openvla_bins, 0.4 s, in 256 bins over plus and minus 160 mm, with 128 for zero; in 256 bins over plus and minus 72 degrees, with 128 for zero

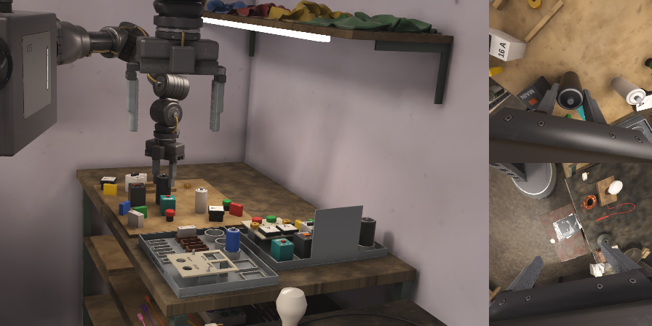R -102 -60 926, -6 97 25, 95 -2 31, 110. L -241 54 1890, -6 97 25, 88 17 -44, 44. Camera 628, 7 -97 -25

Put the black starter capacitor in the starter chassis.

128 128 128 128 128 128 255 148 94 94 128 133 130 73
